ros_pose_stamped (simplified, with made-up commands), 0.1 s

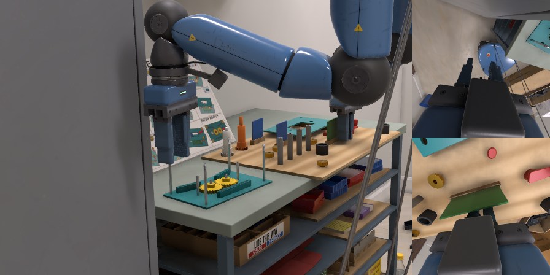R 321 -500 27, 0 0 -100, -22 -98 0, 13. L 371 289 173, 0 0 -100, 0 -100 0, 39. Base. Camera -204 1116 451, 51 -83 -24, -86 -51 -4
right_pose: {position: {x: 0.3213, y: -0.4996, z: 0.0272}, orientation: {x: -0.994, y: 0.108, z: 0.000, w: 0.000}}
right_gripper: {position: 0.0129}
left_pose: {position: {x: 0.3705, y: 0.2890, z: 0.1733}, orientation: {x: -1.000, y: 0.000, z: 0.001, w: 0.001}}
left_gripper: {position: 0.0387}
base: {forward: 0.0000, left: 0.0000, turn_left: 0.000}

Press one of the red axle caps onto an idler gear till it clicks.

right_pose: {position: {x: 0.3226, y: -0.4968, z: 0.0609}, orientation: {x: -0.994, y: 0.108, z: 0.000, w: 0.000}}
right_gripper: {position: 0.0000}
left_pose: {position: {x: 0.3704, y: 0.2891, z: 0.1734}, orientation: {x: -1.000, y: 0.000, z: 0.001, w: 0.000}}
base: {forward: -0.0002, left: -0.0001, turn_left: 0.000}
